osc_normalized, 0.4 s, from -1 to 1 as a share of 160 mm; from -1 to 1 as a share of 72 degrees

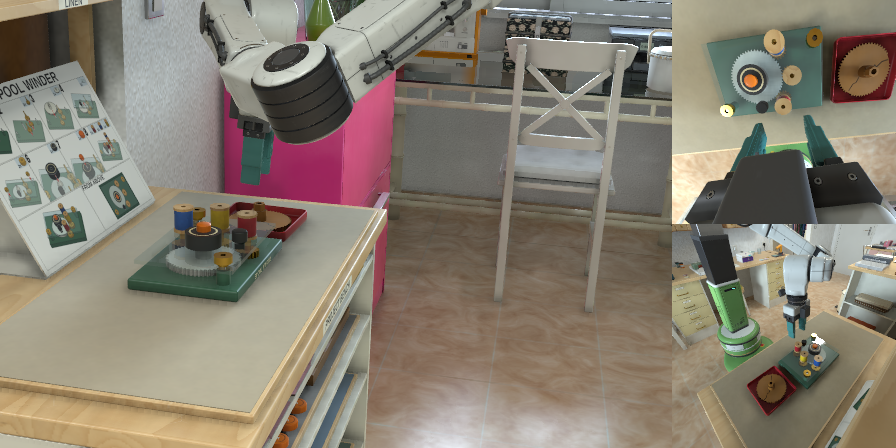R 683 -51 169, 9 0 -100, 5 -100 0, 55. Base. Camera 281 1294 554, 19 -93 -32, -98 -21 3

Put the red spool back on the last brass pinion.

[-0.148, -0.006, 0.204, 0.012, -0.134, 0.077, -1.00, 0.000, 0.000, 0.000]
